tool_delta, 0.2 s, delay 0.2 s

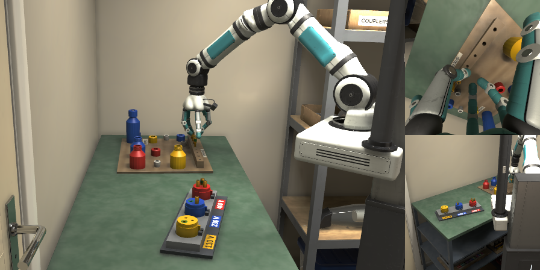R -9 464 1682, -1 100 -1, -98 0 19, 21, tips 0 -19 147, 112 -37 129, 11 15 147, -11 15 147, -112 -37 129. Base. Camera 581, 1 27 96, 100 -4 0

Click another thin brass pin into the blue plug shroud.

R417519512500499500499i499501501m500500500r500500500l500500500 B500500500
